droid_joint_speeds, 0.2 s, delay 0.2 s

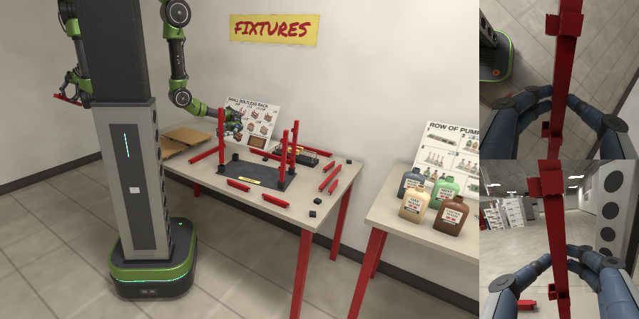R joints 65 -7 76 -81 -107 -156, -20 -425 964, -83 56 -5, 56 83 0, 14, tips 0 -16 144, 12 15 146, -12 15 146. L joints 20 -16 132 -62 -100 -138, 245 442 1077, -36 29 -89, 3 95 30, 14, tips 0 16 145, 12 -15 145, -12 -15 145. Torso joints 766. Base. Camera -1363 -463 1477, 90 -4 -44, -3 -100 1

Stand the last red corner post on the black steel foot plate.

[0.00, 0.00, 0.00, 0.00, 0.00, 0.00, 1.00, 0.000, 0.000, 0.000, 0.000, 0.000, 0.000, 0.000, 0.000, 0.000, -0.01, 0.00, 0.00, 0.00, 0.00, 0.00, 1.00, 0.000, 0.000, 0.000, 0.000, 0.000, 0.000, 0.000, 0.000, 0.000, 0.000, 0.000, 0.000, 0.00]
